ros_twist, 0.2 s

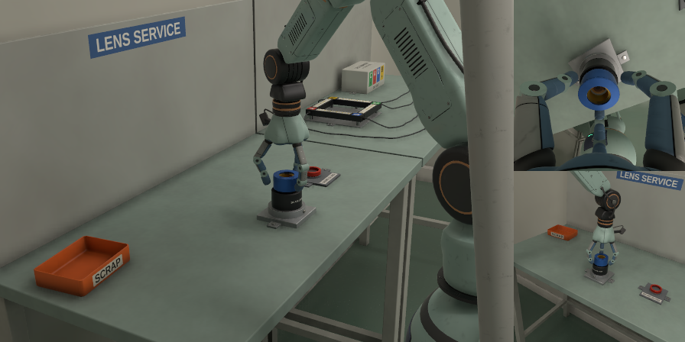R 422 -231 91, 0 -1 -100, -85 -52 0, 71, tips 0 -43 146, 37 22 146, -38 22 147. Base. Camera -167 901 590, 47 -81 -35, -87 -50 -2

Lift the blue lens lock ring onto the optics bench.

twist: {linear: {x: 0.000, y: 0.000, z: 0.000}, angular: {x: 0.00, y: 0.00, z: -0.05}}
gripper: {position: 0.071}
thumb: {thumb_x: 0.000, thumb_y: 0.000, thumb_z: 0.000}
index: {index_x: 0.000, index_y: 0.000, index_z: 0.000}
middle: {middle_x: 0.000, middle_y: 0.000, middle_z: 0.000}
cmd_vel: {linear: {x: 0.000, y: 0.000}, angular: {z: 0.00}}
